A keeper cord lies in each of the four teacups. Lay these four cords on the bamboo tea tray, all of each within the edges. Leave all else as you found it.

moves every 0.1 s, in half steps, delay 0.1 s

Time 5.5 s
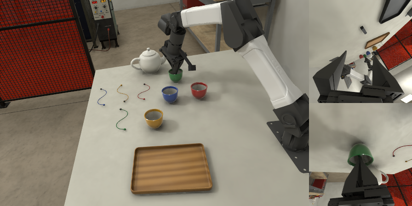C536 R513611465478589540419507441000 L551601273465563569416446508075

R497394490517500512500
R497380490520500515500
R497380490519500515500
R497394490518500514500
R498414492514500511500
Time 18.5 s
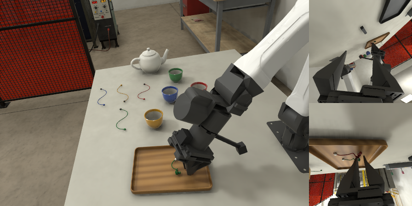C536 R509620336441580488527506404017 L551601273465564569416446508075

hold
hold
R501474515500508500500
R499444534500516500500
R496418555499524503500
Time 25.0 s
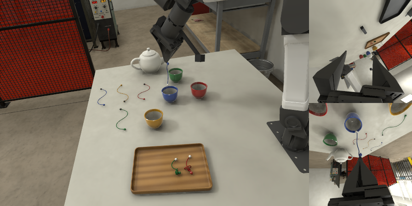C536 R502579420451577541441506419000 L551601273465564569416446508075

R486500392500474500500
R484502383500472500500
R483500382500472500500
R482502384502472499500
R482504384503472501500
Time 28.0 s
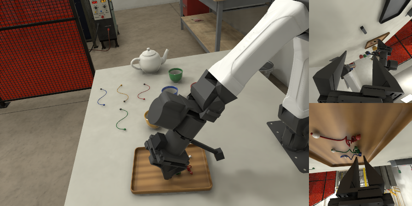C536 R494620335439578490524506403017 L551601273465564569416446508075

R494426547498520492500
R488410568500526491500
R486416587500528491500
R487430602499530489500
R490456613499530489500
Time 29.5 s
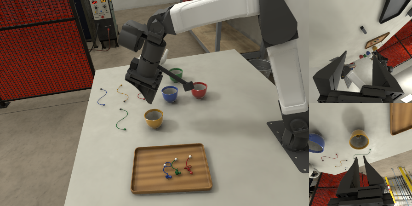C536 R487599391459589518472506404017 L551601273465564569416446508075

hold
R501530502499500498500
R501556502
R504574498497500499500
R504574498
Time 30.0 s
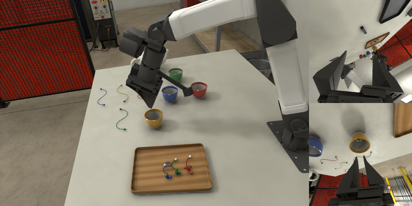C536 R487607392459590518471506404017 L551601273465564569416446508075

R503568501
R501562502
R501550502
R503540501
R503530501
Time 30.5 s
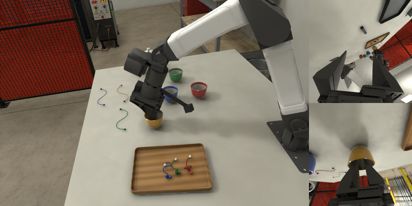C536 R487620392459589518471506404017 L551601273465564569416446508075

R503524501
R503516501
R503510501
hold
hold
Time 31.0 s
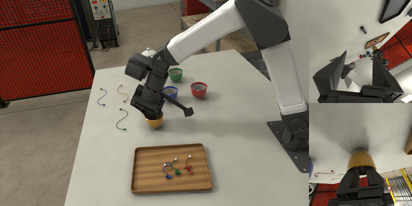C536 R487622392458589518471506404017 L551601273465564569416446508075

R504510500499500498492
R504512500499500498492
R505512502498502496491
hold
R505506502
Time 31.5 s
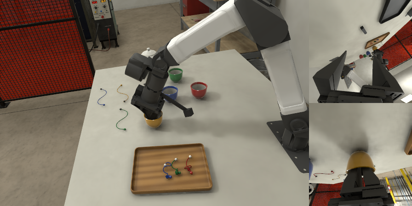C536 R486622392458589518471505404005 L551601273465564569416446508075

R504500500
R504486500
R504466503499500498500
R500442500501500502500
R500420500503500505500
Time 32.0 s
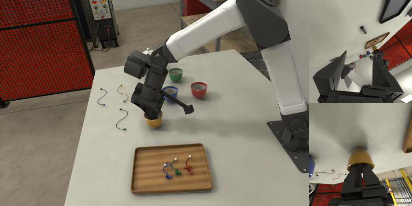C536 R487617391460590517472505404005 L551601273465564569416446508075

R500398500504502513500
R498384496508502521500
R498380492508500525500
R497384490508500525500
R497396490508500521500
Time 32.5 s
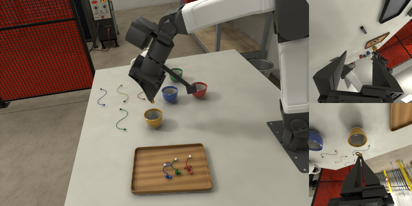C536 R487591390446582521470506405005 L551601273465564569416446508075

R500414491506500517500
R501446493
R501474497
R499490498
hold
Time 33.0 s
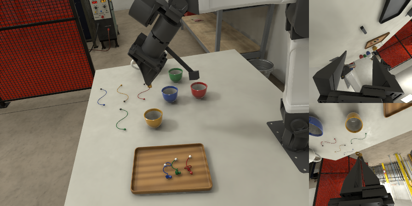C536 R487580389441577523470506405005 L551601273465564569416446508075

hold
R497500470501494502500
R497504439501488502500
R499512410500480500500
R499516396500478500500
R498522390500476500500
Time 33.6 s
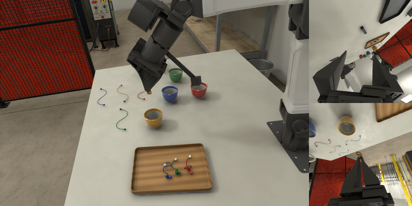C536 R486581376439577517480506402005 L551601273465564569416446508075

R498530390501476502500
R498548403501476502500
R498566421500478500500
R499582443500478500500
R499588456500478500500
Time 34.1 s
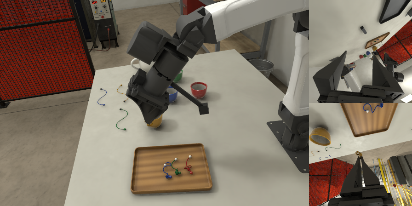C536 R486593353436577505499506400005 L551601273465564569416446508075

R501590455500478500500
R502584448500480500500
R505576442502480499500
R504568440501480497500
R504558449499482498500
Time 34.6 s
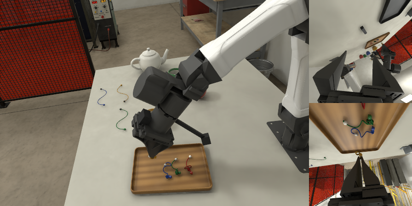C536 R486613340436576494516506402005 L551601273465564569416446508075

R503548461499486498512
R504530476
hold
hold
hold
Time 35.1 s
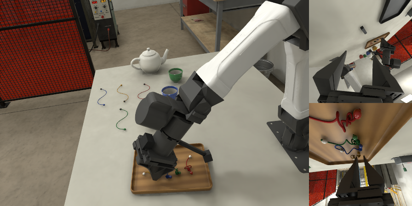C536 R486620334437577489523505403017 L551601273465564569416446508075

hold
R509472500
R519436502502498499528
R537406502
R551398504
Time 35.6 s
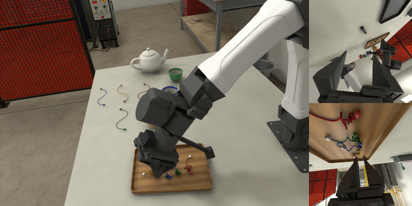C536 R489613334438578489524506403037 L551601273465564569416446508075

R557412508499500503500
R554434510
R534464506
R514486502
hold
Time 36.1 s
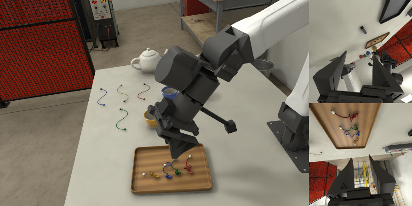C536 R500596336437577489524506403045 L552601273465564569416446508075

hold
hold
hold
hold
hold
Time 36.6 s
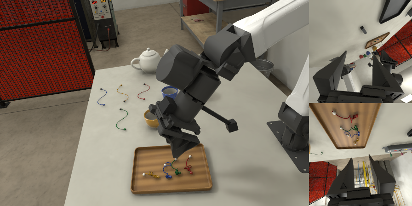C536 R500597336437577489524506403045 L551601273465564569416446508075

hold
hold
hold
hold
hold
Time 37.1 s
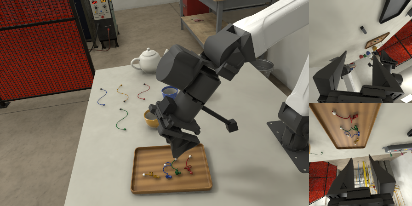C536 R500597336437577489524506403045 L551601273465564569416446508075

hold
hold
hold
hold
hold
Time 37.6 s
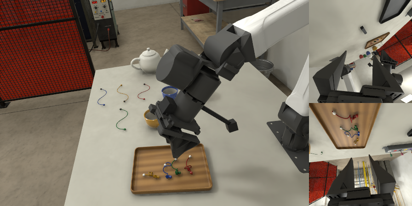C536 R500597336437577489524506403045 L551601273465564569416446508075

hold
hold
hold
hold
hold
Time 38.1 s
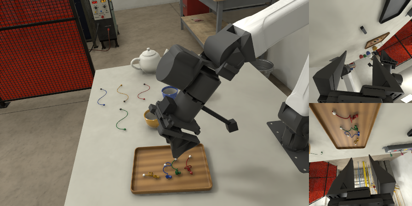C536 R500597336437577489524506403045 L551601273465564569416446508075

hold
hold
hold
hold
hold
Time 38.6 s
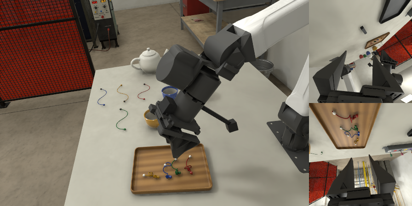C536 R500597336437577489524506403045 L551601273465564569416446508075

hold
hold
hold
hold
hold
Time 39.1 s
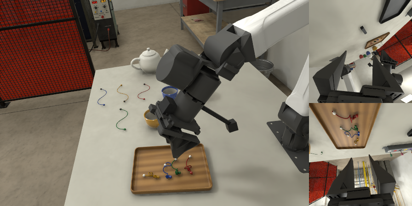C536 R500597336437577489524506403045 L551601273465564569416446508075

hold
hold
hold
hold
hold
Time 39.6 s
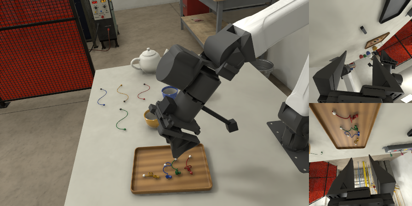C536 R500597336437577489524506403045 L551601273465564569416446508075

hold
hold
hold
hold
hold
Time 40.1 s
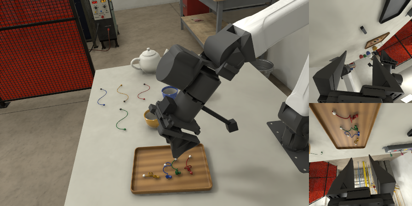C536 R500597336437577489524506403045 L551601273465564569416446508075

hold
hold
hold
hold
hold
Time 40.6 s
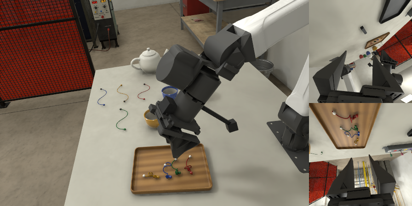C536 R500597336437577489524506403045 L551601273465564569416446508075

hold
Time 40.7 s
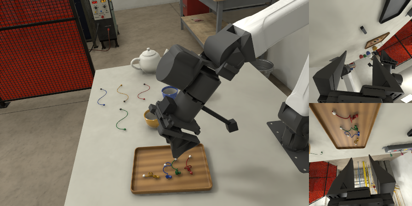C536 R500597336437577489524506403045 L551601273465564569416446508075

hold
hold
hold
hold
hold
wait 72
done
